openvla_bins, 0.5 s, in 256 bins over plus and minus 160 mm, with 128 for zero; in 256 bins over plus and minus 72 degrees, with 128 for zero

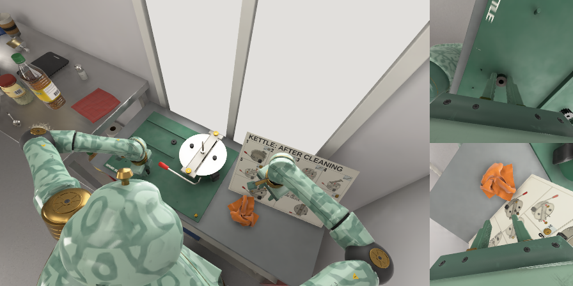R 194 184 831, -2 52 85, -52 -73 44, 44. L -316 131 1023, -3 53 85, 26 -81 52, 21. Base. Camera 966, 2 -53 -85

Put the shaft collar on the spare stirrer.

128 128 128 128 128 128 103 133 114 106 128 128 128 27 128 128 128
